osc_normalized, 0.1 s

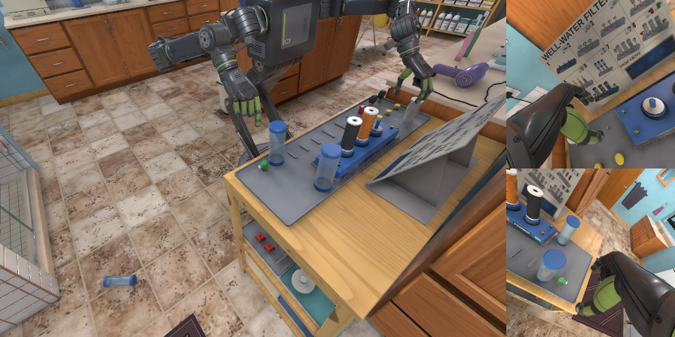R 363 -460 995, 1 1 -100, 100 -1 1, 52, tips 15 1 124, 15 92 126, 6 44 75, -10 40 66, -22 39 60. L 573 110 945, 2 -3 -100, -100 2 -2, 63, tips 15 -8 124, 24 -86 125, 6 -86 125, -10 -40 66, -21 -39 59. Base. Camera 862 -816 1379, -57 42 -70, 62 78 -3

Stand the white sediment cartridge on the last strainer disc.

[0.000, 0.000, 0.000, 0.000, 0.000, 0.000, -0.08, 0.000, 0.000, 0.000, 0.000, 0.000, 0.000, 0.000, 0.000, 0.000, 0.000, 0.000, 0.000, 0.000, 0.000, 0.000, 0.008, 0.132, -0.025, 0.000, 0.000, 0.000, -0.31, 0.000, 0.000, 0.000, 0.000, 0.000, 0.000, 0.000, 0.000, 0.000, 0.000, 0.000, 0.000, 0.000, 0.000, 0.000, 0.000, 0.000, 0.000]
